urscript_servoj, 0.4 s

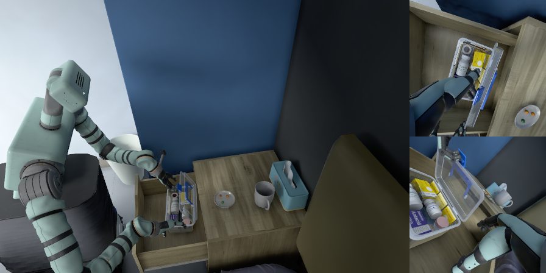R joints 34 56 -47 110 0 -51 88, 538 -212 444, 26 5 -97, 95 19 26, 81, tips 19 -6 105, 20 90 104, 6 90 106. L joints 45 5 -30 102 157 87 -14, 595 -41 550, 82 -53 -23, 19 -13 97, 0, tips 55 -80 67, 19 -67 88, 4 -71 93. Torso joints 25. Base. Camera 573 -869 1546, 14 75 -65, 98 -21 -3
servoj([0.6019, 0.9719, -0.8215, 1.9221, 0.0010, -0.8930, 1.5347]) # right
rq_move(0) # right
set_thumb([0.019, -0.006, 0.105]) # right
set_index([0.020, 0.090, 0.104]) # right
set_middle([0.006, 0.090, 0.106]) # right
servoj([0.7794, 0.0881, -0.5236, 1.7732, 2.7461, 1.5221, -0.2386]) # left
rq_move(255) # left
set_thumb([0.055, -0.080, 0.067]) # left
set_index([0.019, -0.067, 0.088]) # left
set_middle([0.004, -0.071, 0.093]) # left
set_torso([0.025])
set_base([0.000, 0.000, 0.0000])

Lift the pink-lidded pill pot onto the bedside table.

servoj([0.6101, 0.8902, -0.8101, 1.9180, 0.0658, -1.0324, 1.5519]) # right
rq_move(44) # right
set_thumb([0.013, 0.004, 0.104]) # right
set_index([0.020, 0.079, 0.105]) # right
set_middle([0.006, 0.078, 0.106]) # right
set_thumb([0.054, -0.081, 0.067]) # left
set_middle([0.004, -0.070, 0.093]) # left
set_base([0.000, 0.000, 0.0002])
